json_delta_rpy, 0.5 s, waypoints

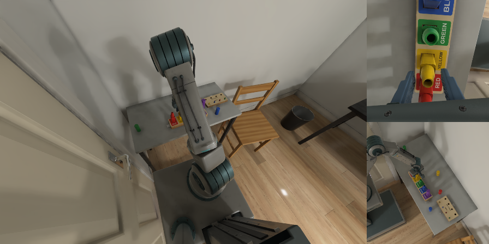R 513 -25 106, -1 1 -100, -97 -22 1, 42. Base. Head -19 55. Camera -9 127 774, 54 -18 -82, -32 -95 0

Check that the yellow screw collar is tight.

{"arm": {"position": {"x": 0.6, "y": -5.5, "z": -1.2}, "rotation": {"roll": -0.1, "pitch": 0.1, "yaw": -0.1}, "grip": 0.14}}
